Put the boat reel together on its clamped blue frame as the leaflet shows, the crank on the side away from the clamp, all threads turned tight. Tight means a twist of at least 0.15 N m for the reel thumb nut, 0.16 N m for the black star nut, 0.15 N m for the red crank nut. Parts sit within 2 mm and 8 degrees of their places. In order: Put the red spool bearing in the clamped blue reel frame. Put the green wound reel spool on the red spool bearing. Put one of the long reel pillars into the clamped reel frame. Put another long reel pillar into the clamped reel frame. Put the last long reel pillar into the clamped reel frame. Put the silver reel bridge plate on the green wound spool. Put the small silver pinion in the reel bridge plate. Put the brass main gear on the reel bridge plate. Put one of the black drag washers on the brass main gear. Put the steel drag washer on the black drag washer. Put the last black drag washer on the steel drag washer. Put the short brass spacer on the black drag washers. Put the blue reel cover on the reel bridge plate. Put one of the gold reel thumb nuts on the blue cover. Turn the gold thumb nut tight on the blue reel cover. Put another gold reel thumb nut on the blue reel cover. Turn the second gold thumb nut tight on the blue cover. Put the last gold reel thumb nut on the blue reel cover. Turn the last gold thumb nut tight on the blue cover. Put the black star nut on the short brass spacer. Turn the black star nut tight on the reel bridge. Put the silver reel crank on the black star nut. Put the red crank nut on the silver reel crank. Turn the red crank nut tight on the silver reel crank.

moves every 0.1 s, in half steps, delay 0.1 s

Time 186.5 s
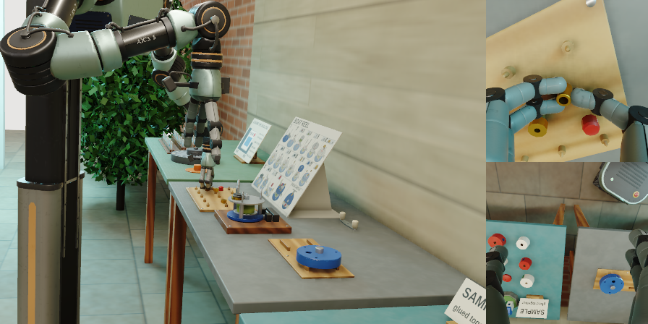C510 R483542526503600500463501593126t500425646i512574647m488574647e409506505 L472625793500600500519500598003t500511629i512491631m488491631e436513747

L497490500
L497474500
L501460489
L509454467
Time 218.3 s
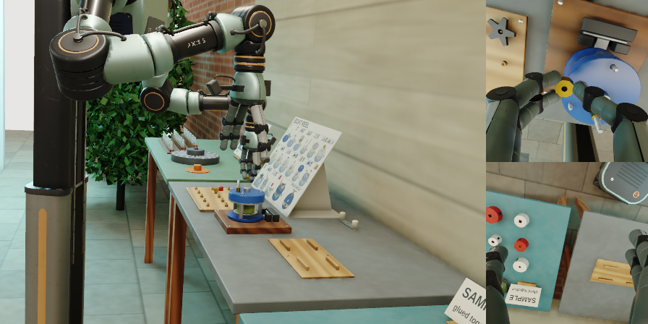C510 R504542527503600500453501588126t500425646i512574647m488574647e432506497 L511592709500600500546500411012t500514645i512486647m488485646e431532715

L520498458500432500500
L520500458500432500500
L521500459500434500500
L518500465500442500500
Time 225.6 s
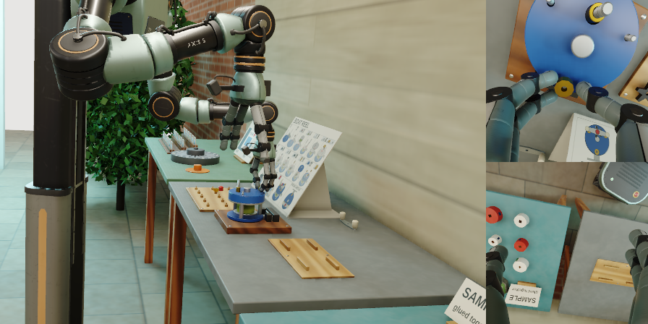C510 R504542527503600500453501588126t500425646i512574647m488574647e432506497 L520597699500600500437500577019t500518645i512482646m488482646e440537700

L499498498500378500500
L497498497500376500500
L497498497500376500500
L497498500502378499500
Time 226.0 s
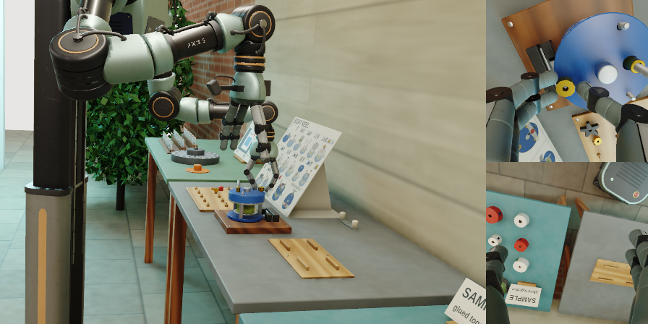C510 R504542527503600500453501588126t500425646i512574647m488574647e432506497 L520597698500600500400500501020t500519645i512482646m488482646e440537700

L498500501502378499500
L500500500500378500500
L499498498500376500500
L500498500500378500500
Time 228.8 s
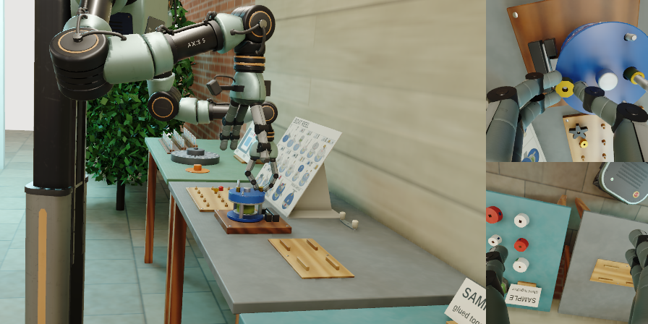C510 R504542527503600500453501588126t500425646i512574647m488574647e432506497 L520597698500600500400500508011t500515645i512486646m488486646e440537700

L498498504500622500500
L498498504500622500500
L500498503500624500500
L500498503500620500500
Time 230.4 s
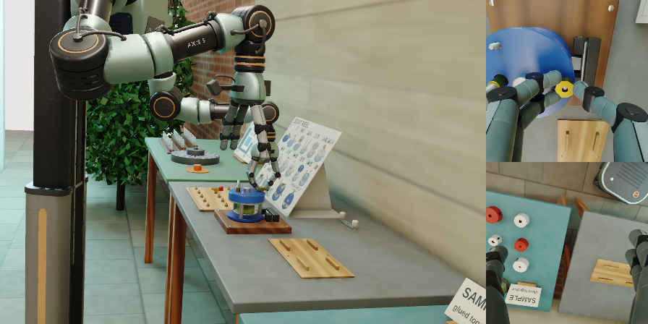C510 R504542527503600500453501588126t500425646i512574647m488574647e432506497 L521597698500600500597500523011t500515645i512486646m488486647e441537700

L498498501500492500500t500495498i500504498m500505498
L497498503500478500500t500498499i500502499m500502499
L497498503500440500500t500501500i500499500m500499500
L497498503502402499500t500502500i500497500m500498500
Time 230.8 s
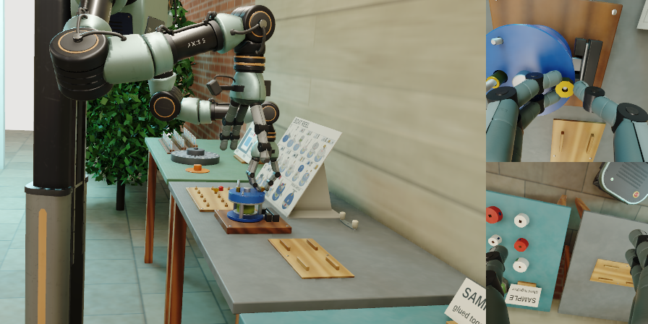C510 R504542527503600500453501588126t500425646i512574647m488574647e432506497 L521597698499600500594501534012t500515645i512486646m488485647e441537700

L497498503502382499500t500503500i500496500m500497500
L497500503500378500500
L497500503499378498500
L496498501499378498500
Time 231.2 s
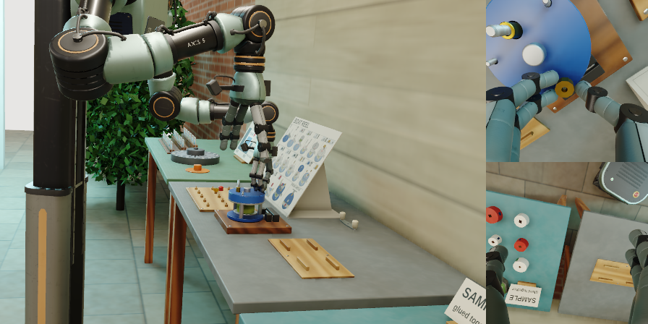C510 R504542527503600500453501588126t500425646i512574647m488574647e432506497 L520597699500600500538500592018t500518645i512483646m488483647e441537700

L496498501500380500500
L496498501500380500500
L497498500500380500500t500501500
L497498500500376500500
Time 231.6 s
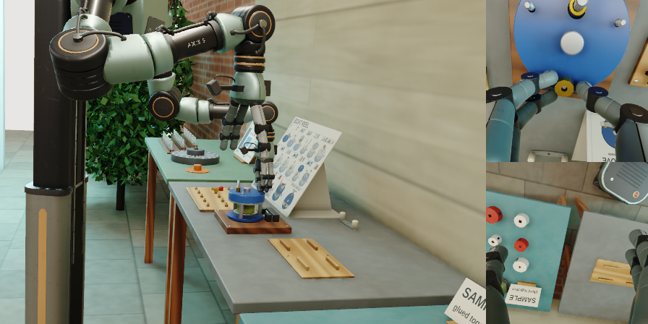C510 R504542527503600500453501588126t500425646i512574647m488574647e432506497 L520597699500600500454500589019t500518645i512482646m488482647e440537700

L497498500500380500500
L496500498500376500500
L496500498500380500500
L497498500499378498500
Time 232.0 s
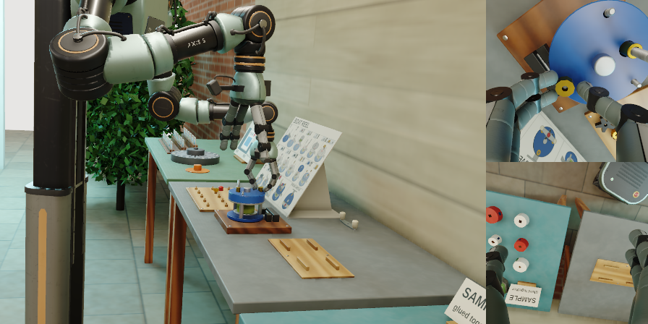C510 R504542527503600500453501588126t500425646i512574647m488574647e432506497 L520597698500600500403500523020t500519645i512482646m488482647e440537700

L499498498499376498500
L500498500500378500500
L500498500500380500500
L500498500500380500500
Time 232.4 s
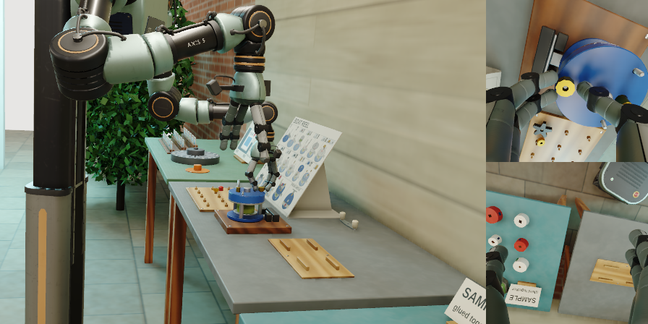C510 R504542527503600500453501588126t500425646i512574647m488574647e432506497 L520597698500600500420500441020t500519645i512482646m488482647e440537700

L499500498500376500500
L500500500500378500500
L500498500500378500500
L501498502500380500500
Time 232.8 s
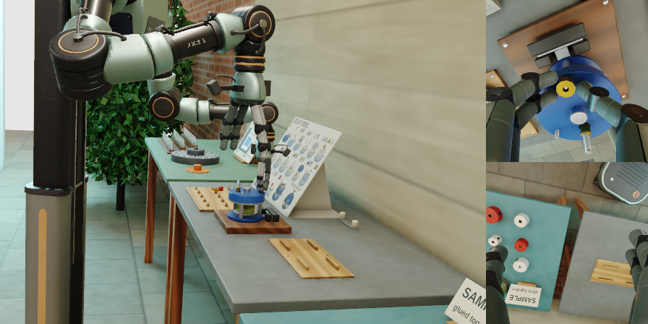C510 R504542527503600500453501588126t500425646i512574647m488574647e432506497 L520597698500600500494500400020t500519645i512482646m488482647e440537699

L500498503500380500500
L500498503500378500500
L498498501500380500500
L498500501500386500500t500496500i500503501m500505500
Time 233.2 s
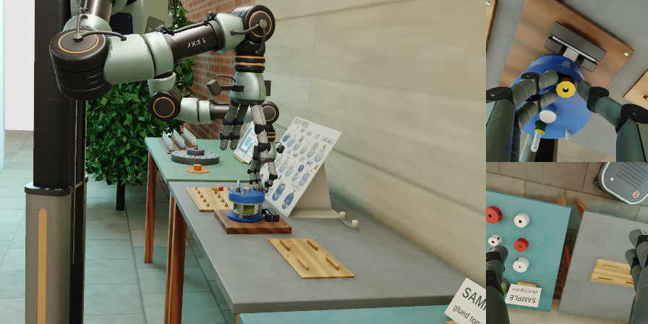C510 R504542527503600500453501588126t500425646i512574647m488574647e432506497 L521597698500600500572500431020t500519645i512482646m488482647e441537700

L498500501500434500500t500495500i500504501
L498498501500492500500t500495500i500504500m500506500
L498498501502554499500t500499500i500506500m500506500
L497498500502598499500t500499499i500502499m500502499
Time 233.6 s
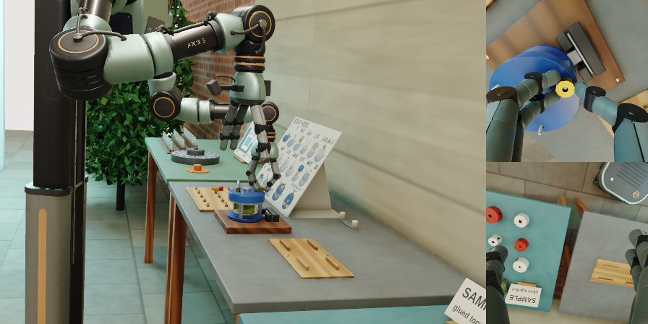C510 R504542527503600500453501588126t500425646i512574647m488574647e432506497 L521597698500600500590500457014t500516646i512485647m488486647e441537700

L497498500500616500500t500495498i500503499m500504498
L497500500500622500500t500491497i500504498m500505497
L497500500500622500500t500491497i500505498
L496498501500622500500t500491497i500506498m500506498
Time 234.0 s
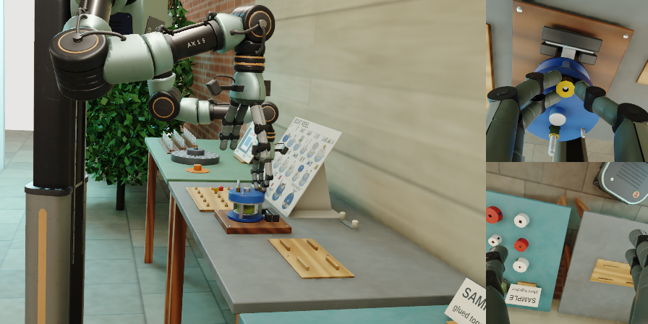C510 R504542527503600500453501588126t500425646i512574647m488574647e432506497 L520597697500600500530500405012t500516645i512486647m488487647e441537699

L497498503500620500500
L497498503500622500500
L497498503500624500500
L497498503500622500500
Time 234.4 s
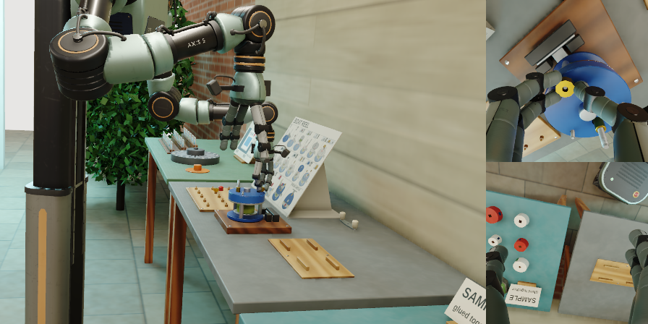C510 R504542527503600500453501588126t500425646i512574647m488574647e432506497 L520597698500600500447500416011t500515645i512486647m488487647e440537699

L498498504498620501500
L498498504498620501500
L498498504500622500500
L498498504500624500500
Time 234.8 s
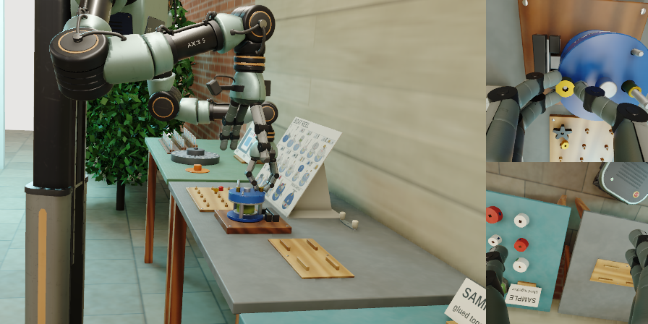C510 R504542527503600500453501588126t500425646i512574647m488574647e432506497 L520597698500600500401500485011t500515645i512486647m488487647e440537700

L498498504500624500500
L498498504500622500500
L500498503500622500500
L500498503500622500500
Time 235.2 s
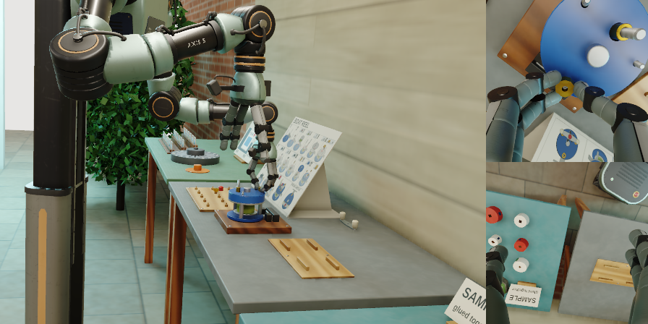C510 R504542527503600500453501588126t500425646i512574647m488574647e432506497 L520597698500600500426500567011t500515645i512486647m488487647e440537700

L500498503500622500500
L500498503500622500500
L498498501500622500500
L498498501500622500500
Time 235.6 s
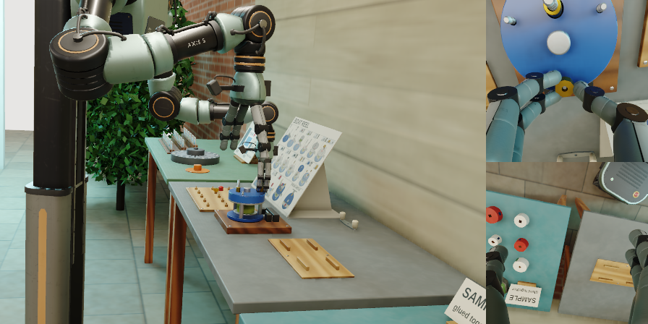C510 R504542527503600500453501588126t500425646i512574647m488574647e432506497 L520597699500600500503500600011t500515645i512486647m488487647e441537700

L498498501500620500500
L498498501500620500500
L498498501500622500500
L497498500500614500500
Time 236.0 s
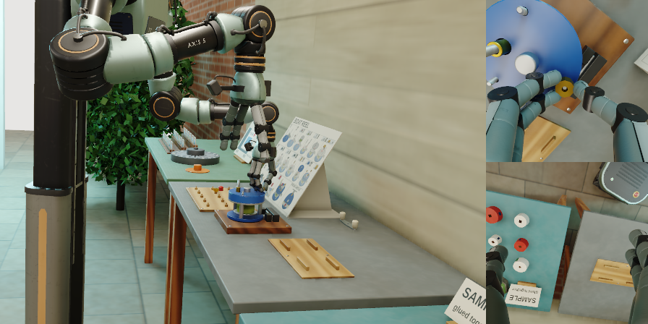C510 R504542527503600500453501588126t500425646i512574647m488574647e432506497 L521597698500600500578500563011t500515645i512486647m488487647e441537700

L498498501500574500500
L497498503500528500500
L497498503
hold
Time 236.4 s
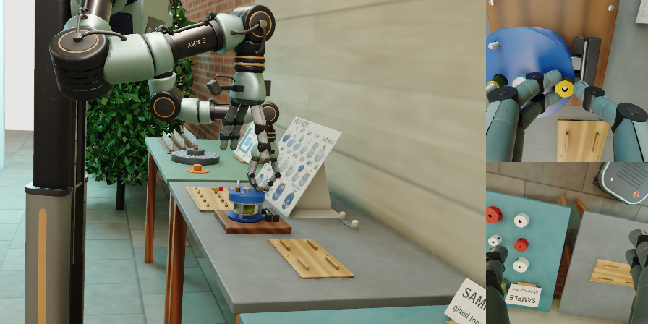C510 R504542527503600500453501588126t500425646i512574647m488574647e432506497 L521597698500600500597500523011t500515645i512486647m488487647e441537700

Lt500494498i500505498m500505498
L497498503500492500500t500498499i500502499m500502499
L497498503500478500500t500501500i500499500m500499500
L497498503500440500500t500502500i500498500m500498500
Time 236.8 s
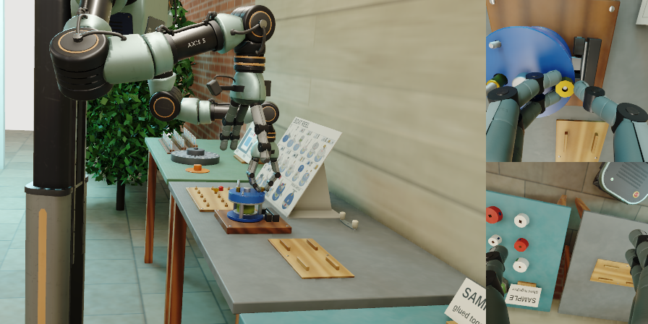C510 R504542527503600500453501588126t500425646i512574647m488574647e432506497 L521597698500600500596500527012t500516646i512486647m488486647e441537700

L498498504500402500500t500503500i500496500m500497500
L497498503500382500500t500503500m500497500
L497500503500378500500t500502500
L496500501500378500500
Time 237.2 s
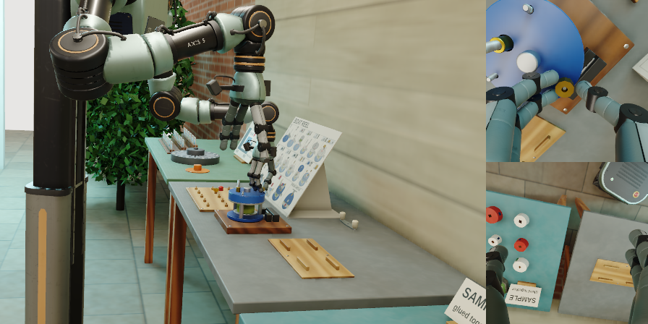C510 R504542527503600500453501588126t500425646i512574647m488574647e432506497 L520597698500600500558500582019t500519646i512483647m488483647e441537700

L496498501500378500500m500499500
L496498501500380500500
L496498501500376500500
L496498501502380499500
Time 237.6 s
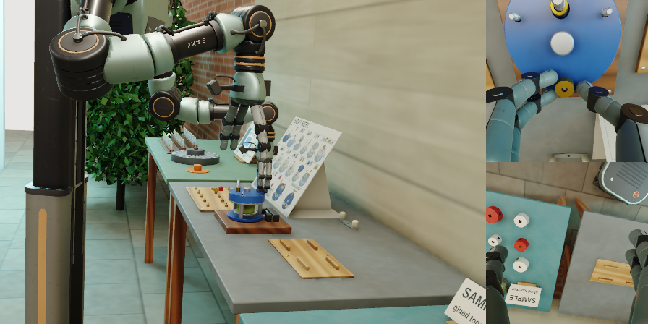C510 R504542527503600500453501588126t500425646i512574647m488574647e432506497 L520597699499600500474500597020t500519646i512482647m488482647e441537700

L497498500502380499500
L499500498499380498500
L499498498499376498500
L497498500500378500500
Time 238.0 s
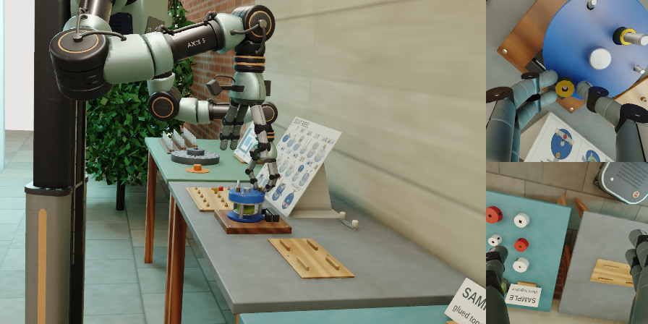C510 R504542527503600500453501588126t500425646i512574647m488574647e432506497 L520597698500600500410500544020t500519646i512482647m488482647e440537700

L497498500500376500500
L499500498500380500500
L499498498500380500500
L499498498500378500500
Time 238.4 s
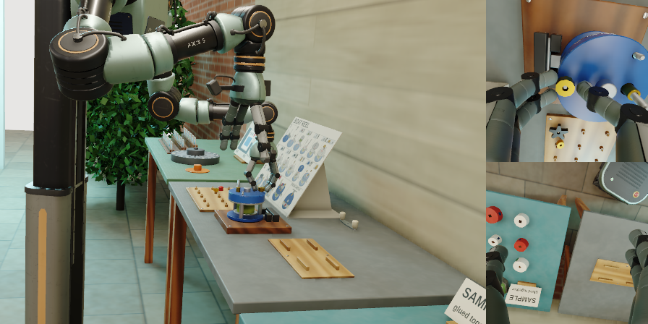C510 R504542527503600500453501588126t500425646i512574647m488574647e432506497 L520597698500600500409500459020t500519646i512482647m488482647e440537700

L500498500500378500500
L500498500500380500500
L500498500500380500500
L500500500502378499500
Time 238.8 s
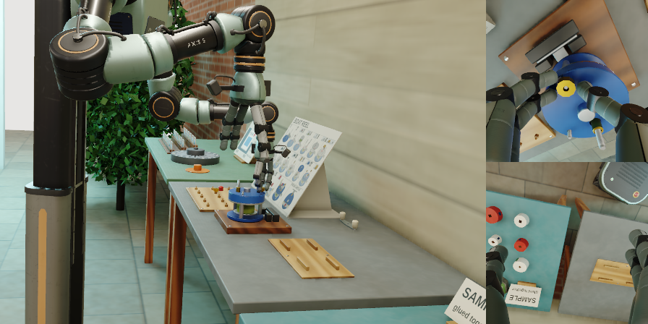C510 R504542527503600500453501588126t500425646i512574647m488574647e432506497 L520597698499600500472500404020t500519646i512482647m488482647e441537699

L500500500502376499500
L498498501499378498500
L500498503499378498500
L500498503500378500500
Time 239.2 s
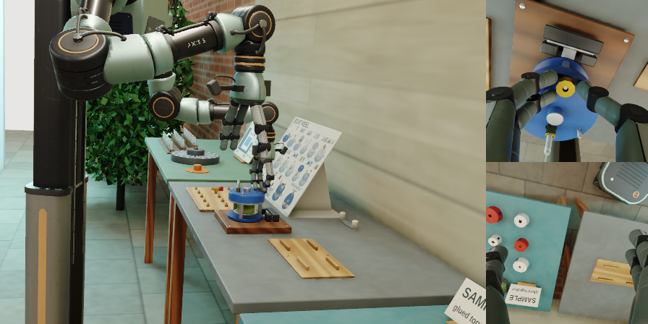C510 R504542527503600500453501588126t500425646i512574647m488574647e432506497 L520597698500600500555500417020t500519646i512482647m488482647e441537699

L500498503500386500500t500495500i500505500m500506500
L498498501500434500500t500494500i500506500
L498500501500494500500m500507500
L498500501500554500500t500500499i500506500m500502499
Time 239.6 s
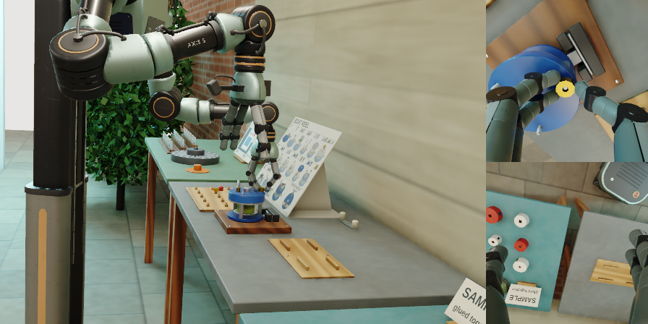C510 R504542527503600500453501588126t500425646i512574647m488574647e432506497 L521597698500600500593500464014t500516646i512485647m488485648e441537699

L497500500500596500500t500496498i500503499m500504498
L496500501500618500500t500493497i500505498m500506497
L497498500500622500500t500489496i500506497m500508497
L497498500500622500500i500506497
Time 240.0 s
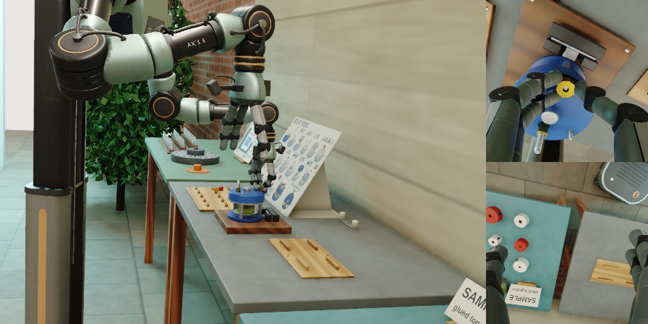C510 R504542527503600500453501588126t500425646i512574647m488574647e432506497 L520597698500600500550500414012t500516646i512487647m488487647e441537699

L496498501500622500500
L496498501500624500500
L494498502500624500500
L495498504500624500500
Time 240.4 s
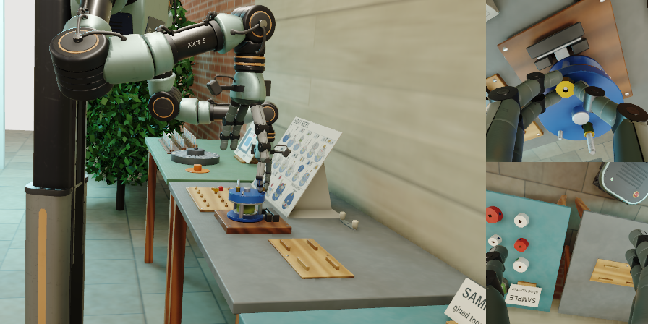C510 R504542527503600500453501588126t500425646i512574647m488574647e432506497 L520598697500600500467500406011t500515645i512487647m488487647e441537699

L495498504500624500500
L497498503500620500500
L498498504498622501500
L498498504498622501500
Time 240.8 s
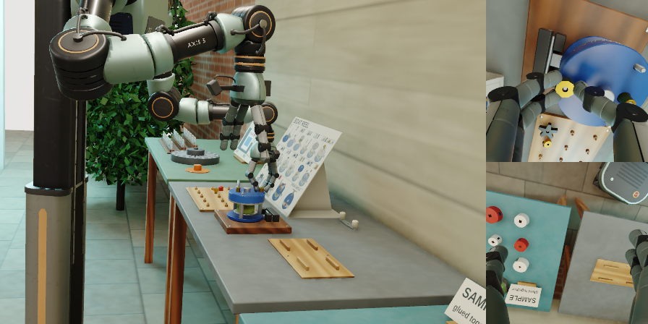C510 R504542527503600500453501588126t500425646i512574647m488574647e432506497 L520598698500600501406500465011t500515645i512487647m488487647e440537699

L498498504500620500500
L498498504500620500500
L498498504500620500500
L498498504500624500500
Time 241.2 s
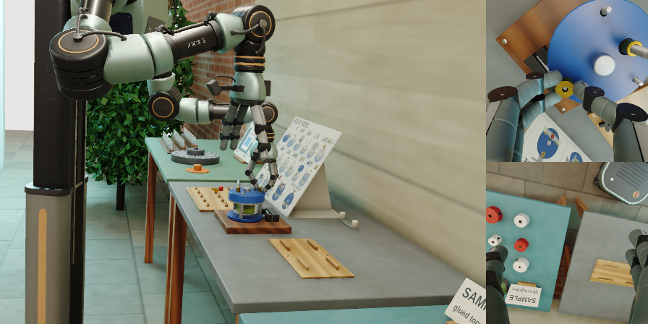C510 R504542527503600500453501588126t500425646i512574647m488574647e432506497 L520598698500600500412500548011t500515645i512486647m488487647e440537700

L500498503500624500500
L500498503500624500500
L500498503500622500500i500508497
L500498503500620500500
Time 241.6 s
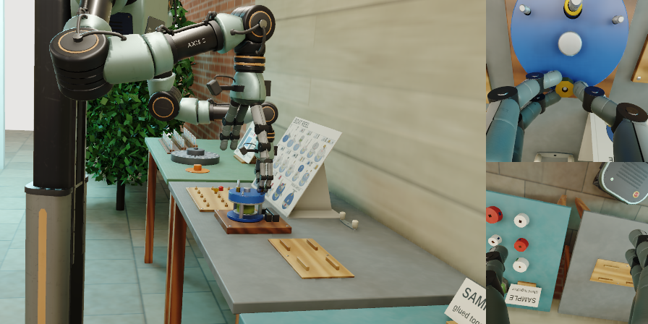C510 R504542527503600500453501588126t500425646i512574647m488574647e432506497 L520598698500600500481500598011t500514645i512486647m488487647e440537700

L501498502500622500500
L500498500500622500500
L500498500500622500500
L500498500500620500500
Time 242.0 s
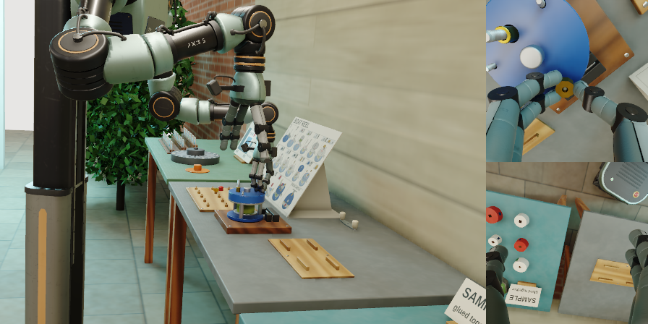C510 R504542527503600500453501588126t500425646i512574647m488574647e432506497 L520598698500600500563500577011t500515645i512487647m488487647e441537700

L500498500500614500500
L498498501500574500500
hold
hold
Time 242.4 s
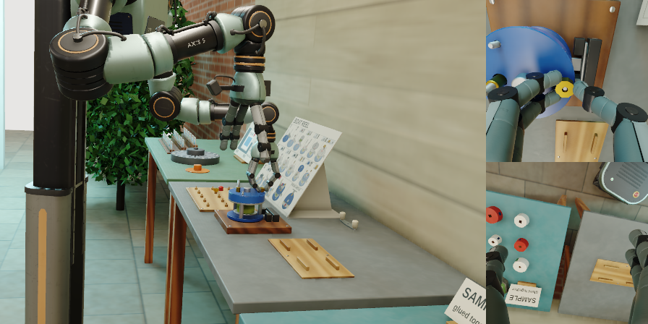C510 R504542527503600500453501588126t500425646i512574647m488574647e432506497 L521598698500600500597500524011t500515645i512487647m488487647e441537700

hold
L498498501500492500500t500496499i500504499m500504499
L497498503500478500500t500499500i500500501m500501500
L497498503500440500500t500502500i500498500m500499500
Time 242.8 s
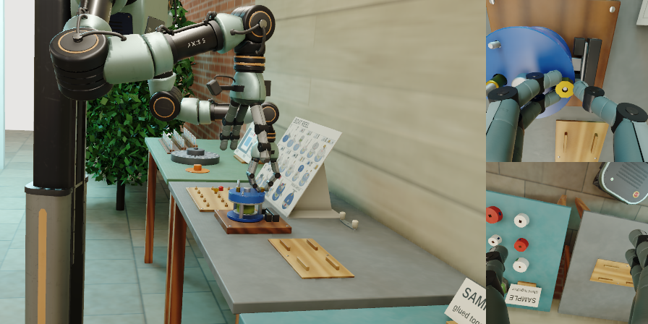C510 R504542527503600500453501588126t500425646i512574647m488574647e432506497 L521598698500600500596500527011t500515646i512486647m488486647e441537700

L497498503500404500500t500503500i500497500m500497500
L497498503500384500500t500503499i500496499m500497499
L497498503500378500500
L497500503500376500500m500498500
